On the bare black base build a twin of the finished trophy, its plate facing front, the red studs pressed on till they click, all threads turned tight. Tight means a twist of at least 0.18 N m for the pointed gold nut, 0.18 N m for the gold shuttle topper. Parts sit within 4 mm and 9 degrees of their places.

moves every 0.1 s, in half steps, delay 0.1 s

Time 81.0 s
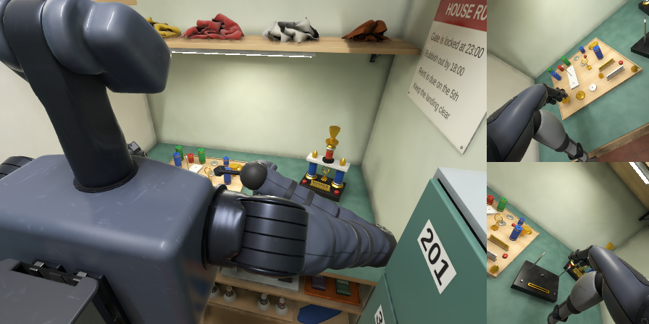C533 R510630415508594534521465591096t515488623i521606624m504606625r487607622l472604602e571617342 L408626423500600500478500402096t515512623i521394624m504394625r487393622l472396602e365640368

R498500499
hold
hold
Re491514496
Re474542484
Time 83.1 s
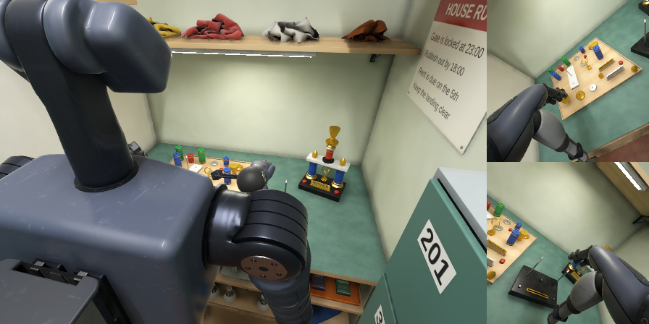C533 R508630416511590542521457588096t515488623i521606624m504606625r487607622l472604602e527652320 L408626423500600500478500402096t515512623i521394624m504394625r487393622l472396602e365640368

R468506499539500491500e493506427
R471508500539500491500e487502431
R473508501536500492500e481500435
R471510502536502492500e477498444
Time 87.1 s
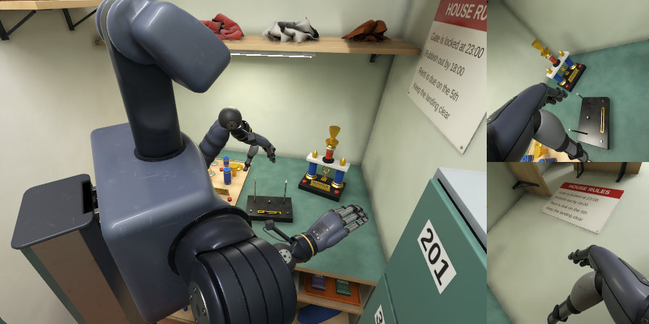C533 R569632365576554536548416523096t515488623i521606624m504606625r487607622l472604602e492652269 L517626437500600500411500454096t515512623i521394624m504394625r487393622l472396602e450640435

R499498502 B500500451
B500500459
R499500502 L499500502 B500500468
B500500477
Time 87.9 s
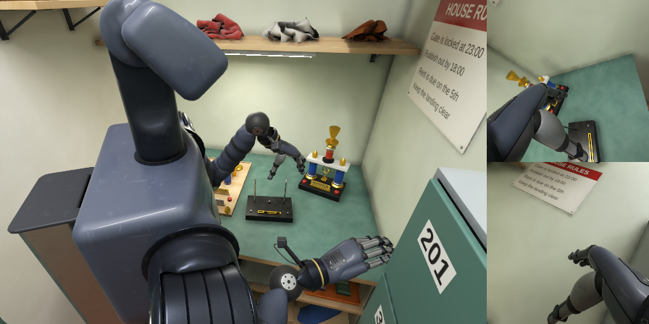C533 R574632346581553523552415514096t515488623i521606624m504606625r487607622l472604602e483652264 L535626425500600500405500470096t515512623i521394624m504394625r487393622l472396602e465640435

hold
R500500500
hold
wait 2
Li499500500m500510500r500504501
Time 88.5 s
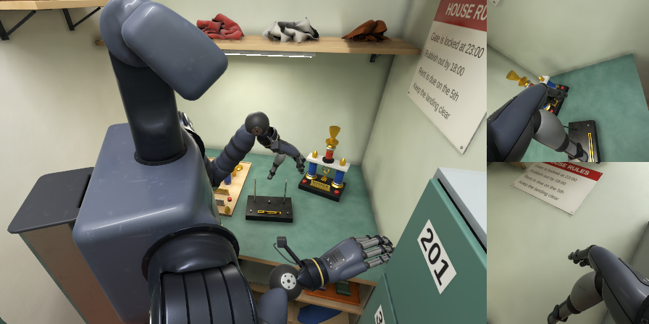C533 R573632346581553523551415514096t515488623i521606624m504606625r487607622l472604602e483652265 L535626425500600500405500470096t515512623i521394624m504394625r487393622l472396602e465640435

Li497500500m500534493r500524499l501512505
Li495500500m501554471r501557481l505543504
Li495500500m502547457r502558455l507562480
Lm502524463r503535451l505547456
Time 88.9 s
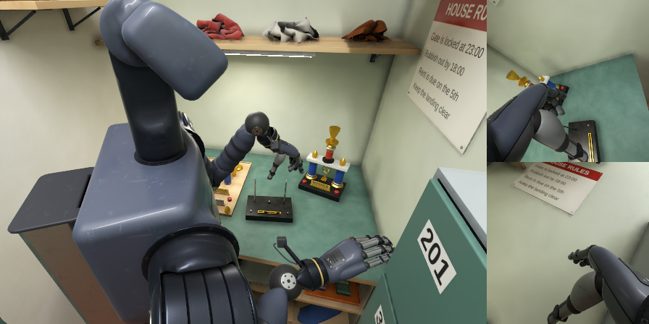C533 R573632346581553523551415514096t515488623i521606624m504606625r487607622l472604602e483652264 L535626425500600500405500470075t515512623i516395624m505450597r489451600l477443603e465640435

Lr501509470l502519459
Lm500502493l500501478
Lm500500495r500500498l501500495
Lr500500498l501500498
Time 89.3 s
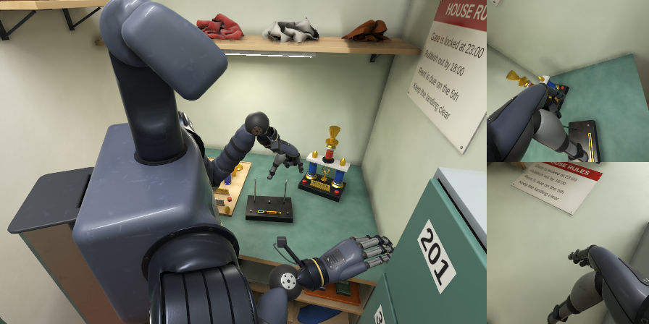C533 R573632346581553523551415514096t515488623i521606624m504606625r487607622l472604602e483652264 L535626425500600500405500470072t515512623i515395624m506457576r490460570l478462562e465640435

Lm500500498l501500498
Lr500500498
Lr500500498
Ll500499499
L497502503t500496501i500510502r500499498
L485508519498500499500t500488502i500517499e460490521
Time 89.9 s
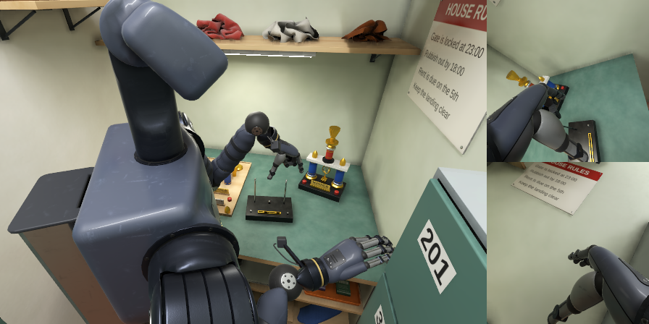C533 R574632346581553523552416514096t515488623i521606624m504606625r487607622l472604602e483652264 L534626425500600500405500470069t515511623i515398624m506457574r490460567l479461559e465640435

L471514540496498498500t500488501i500515496e416476541
L453524562495496498500t500489499i500508495e377464546
L442530575493496497500t500491493i500503495e364468520
L438530580493498497500t500493498i500505497
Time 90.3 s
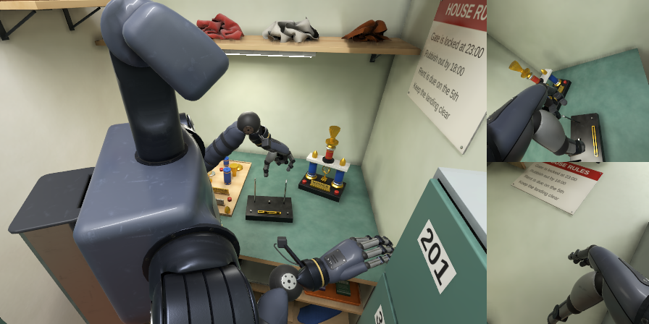C533 R573632346581553523551416514096t515488623i521606624m504606625r487607622l472604602e483652264 L525631437501600496405500468045t515495623i515414620m506457574r490460566l479461559e441634442

L438530580493498497500t500490502i501512497m500500498r500500498l500500499
L440532581493496497500t500502500i500499499m501500500r500501500l500500501
L440534581493496497500t500499495i500497500m500500501r500500501l500500501
L437534582495496498500t500494500i500503500m500500499r500500499l500500499
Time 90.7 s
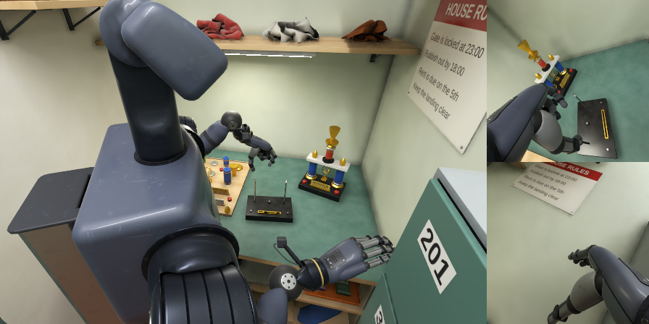C533 R574632346581553523552416514096t515488623i521606624m504606625r487607622l472604602e483652264 L512638454504599490406501466039t516491621i515417617m507457574r490460566l479461560e424635433

L436534581495496498500t500503500i500498500m500500501r500499500l501500500
L433534577493496497500t500502498i500498500
L429536571493496497500t498504495i500495500m500500501r500500501l500500501
L423536564493496497500t499501496
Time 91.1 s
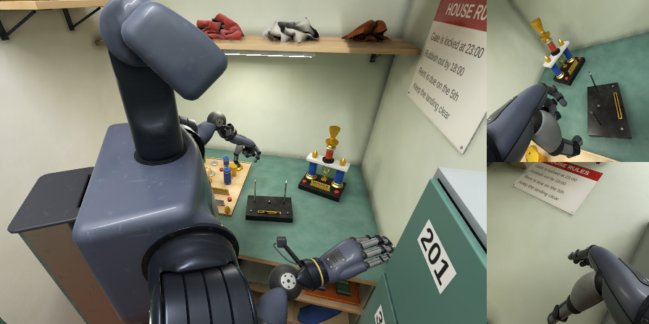C533 R573632346581553523551415514096t515488623i521606624m504606625r487607622l472604602e483652264 L497645471508599485407501463039t515491619i515417618m506457575r490460566l479461560e416634427

L417538557492496499500e479500478
L413538549492496499500
L410540541493496497500
L406538530493496497500
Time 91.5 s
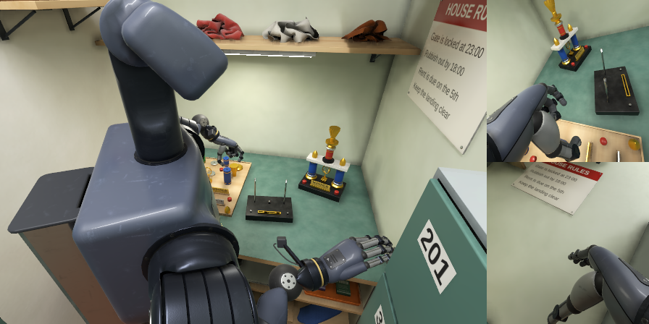C533 R573632346581553523552416514096t515488623i521606624m504606625r487607622l472604602e483652264 L479654482511597479408501461041t515492617i515416618m506457574r490460566l478461560e411634422

L403538520490496498500
L401538511490496498500
L402538504493496497500
L399538496493496497500
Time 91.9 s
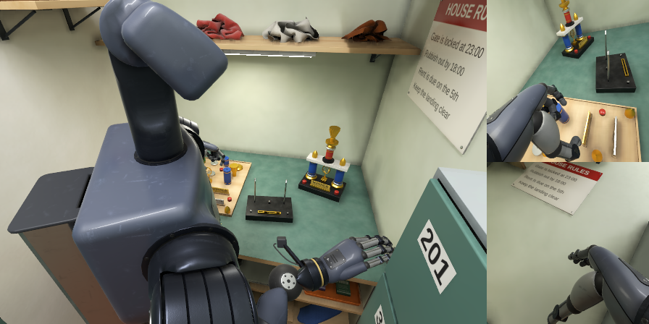C533 R573632346581553523551415514096t515488623i521606624m504606625r487607622l472604602e483652264 L457662484514595473409501458041t515492617i515415618m506457574r490460566l478461560e406632416

L399536490492496499500
L401536486492496499500
L402536485491498496500
L400538484491498496500
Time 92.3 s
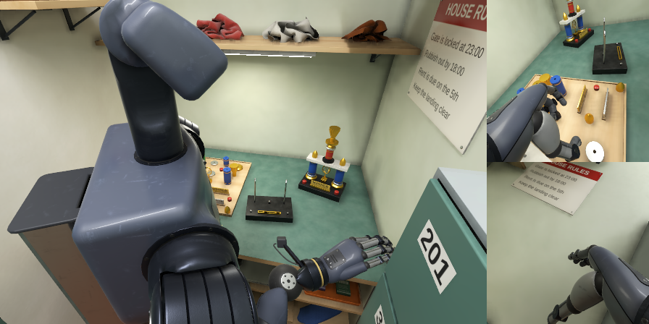C533 R573632346581553523551415514096t515488623i521606624m504606625r487607622l472604602e483652264 L435670482518593467411501455041t515492617i515415618m506457574r490460566l478461560e401630411

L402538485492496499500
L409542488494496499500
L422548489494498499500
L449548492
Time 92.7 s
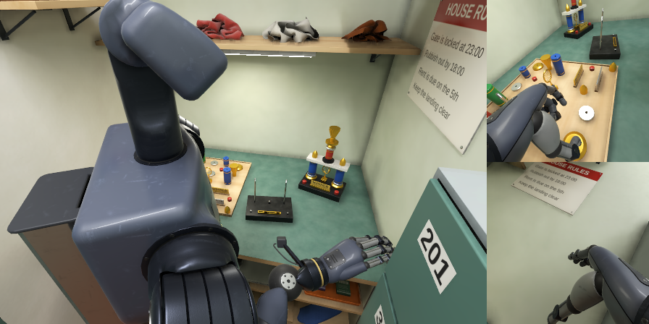C533 R573632346581553523551415514096t515488623i521606624m504606625r487607622l472604602e483652264 L416679478520590463412500453041t515492617i515415618m506457574r490460566l478461560e398627412

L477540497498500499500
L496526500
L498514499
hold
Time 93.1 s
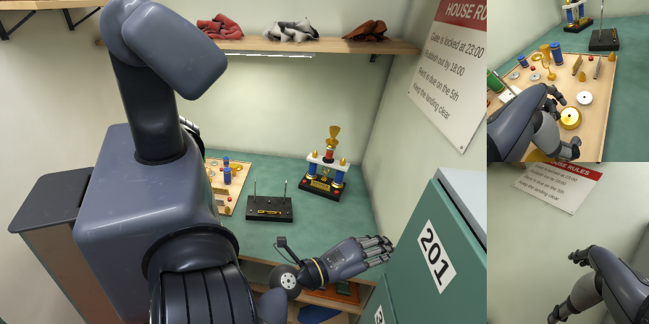C533 R574632346581553523552416514096t515488623i521606624m504606625r487607622l472604602e483652264 L413686478521590462412501453041t515492617i515415618m506457574r490460566l478461560e399627414

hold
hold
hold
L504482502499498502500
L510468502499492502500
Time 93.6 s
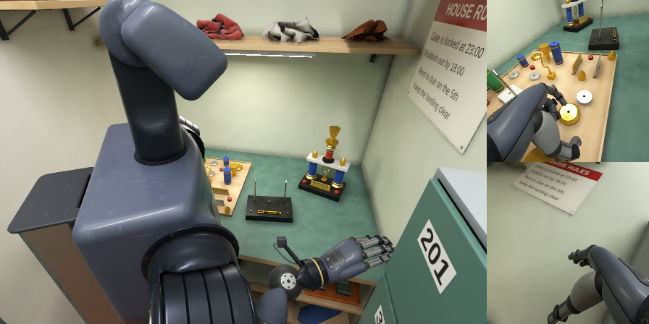C533 R573632346581553523551415514096t515488623i521606624m504606625r487607622l472604602e483652265 L413685478521590462412500453041t515492617i515415618m506457574r490460566l478461560e399627414

L521482507500484500500
L528506510501480498500
L526518510501482498500
L519518506500486500500
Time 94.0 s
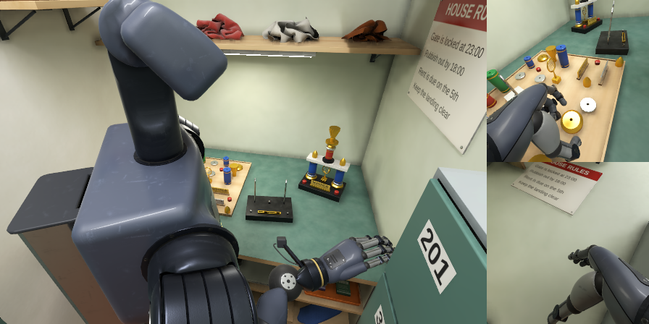C533 R573632346581553523551415514096t515488623i521606624m504606625r487607622l472604602e483652265 L417683480525590464418500443041t515492617i515415618m506457574r490460566l478461560e400630410

L512512503500492500500
L506506501500496500500
hold
L500500500
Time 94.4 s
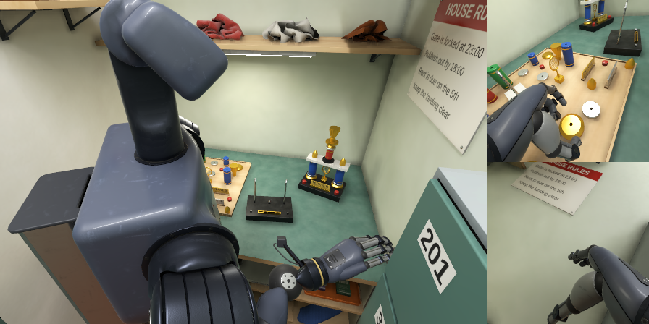C533 R573632346581553523551415514096t515488623i521606624m504606625r487607622l472604602e483652265 L420685480527590466421500438041t515492617i515415618m506457574r490460566l478461560e401631409

hold
hold
L499516502
L498532504
L499536506
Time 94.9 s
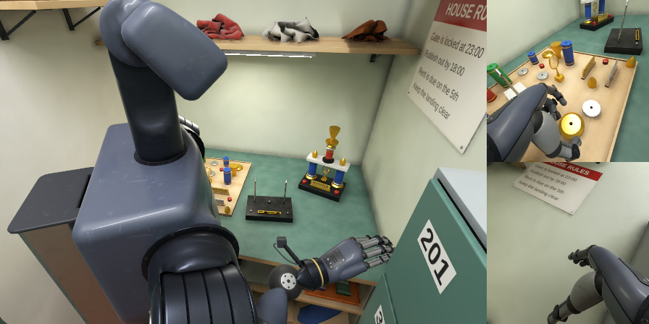C533 R573632346581553523551415514096t515488623i521606624m504606625r487607622l472604602e483652264 L420689481527590466421500439041t515492617i515415618m506457574r490460566l478461560e402632410

L499530506
L499524502
L500518500
L500510500
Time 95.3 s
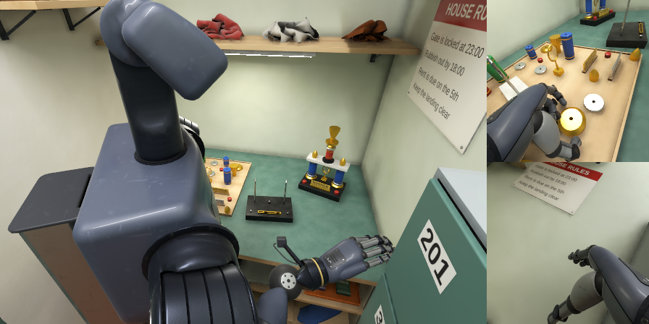C533 R573632346581553523551415514096t515488623i521606624m504606625r487607622l472604602e483652264 L420695482527590466421500439041t515492617i515415618m506457574r490460566l478461560e404632413

hold
hold
L502506496t500497496i500504493
L503512493t500495492
Lt500495493i500504493
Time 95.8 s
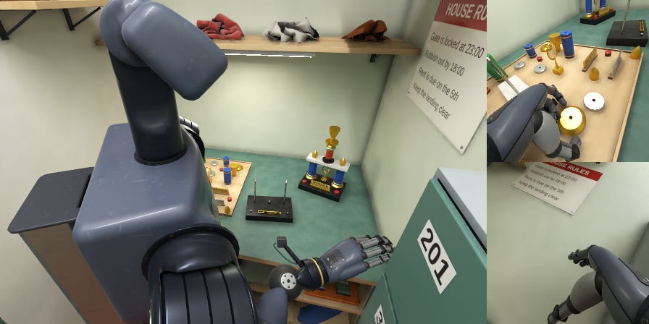C533 R573632346581553523551415514096t515488623i521606624m504606625r487607622l472604602e483652264 L420696481527590466421500439037t515490614i515419613m506457574r490460566l478461560e404633412

Lt501495494i501504496
L503504499t501496497i501505498
Lt501495498
L501504498t500499500i500501499
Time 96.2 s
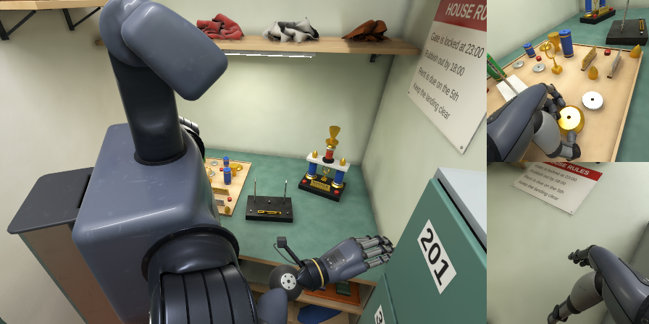C533 R573632346581553523551415514096t515488623i521606624m504606625r487607622l472604602e483652264 L420696481527590466421500438029t516484607i516423608m506457574r490460566l478461560e405633412

Lt500497499i501504498m500500499r500500499l501500499
L501496498t500495499i501507497m500500497r500500497l501500497
L501488498t500493499i501509498
L500472500m500500497r500500497l501500497
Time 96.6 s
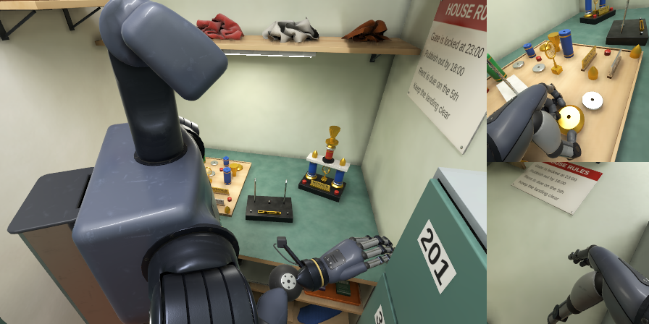C533 R573632346581553523552416514096t515488623i521606624m504606625r487607622l472604602e483652265 L420696481527590466421500438029t516484607i516423608m506456572r490460564l479461558e404633411

L500460500t500492498i501509498m500500497r500500497
L500458500m500500497r500500497l500500498
L501464498
L500478500m500500497r500500497l500500498
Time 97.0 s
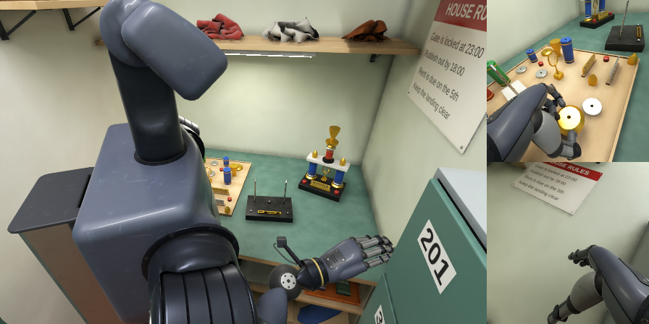C533 R573632346581553523551415514096t515488623i521606624m504606625r487607622l472604602e483652265 L420688481527590466421500438029t517484608i516423608m506456569r490460561l479461555e402631409

L500490500
L500496500m500500497r500499498l500499498
L500498500
Lm500499497r500499499l500499498
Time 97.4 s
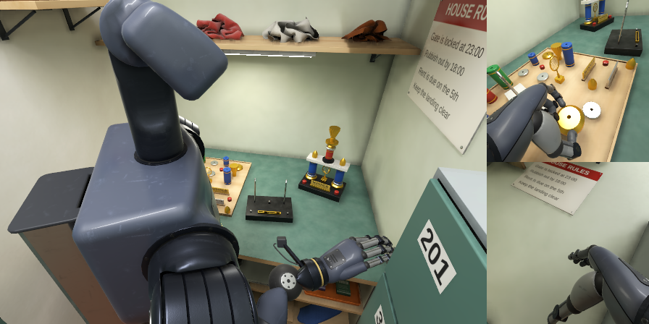C533 R573632346581553523551415514096t515488623i521606624m504606625r487607622l472604602e483652265 L420686481527590466421500438029t517484608i516423608m506456565r490460558l479460553e401631409

hold
L500496500r499499499l500499499
L504474500
L510448498500498500500
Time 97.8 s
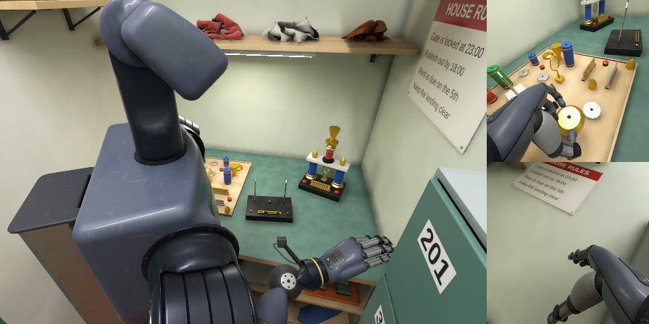C533 R573632346581553523551415514096t515488623i521606624m504606625r487607622l472604602e483652264 L420685481527590466421500438029t517484608i516423608m506455563r490459557l478459551e401631409

L532430492500494500500t499492497r500498499
L556424488500492500500
L582440484500490500500e512518468
L598460482498488499500e525528469
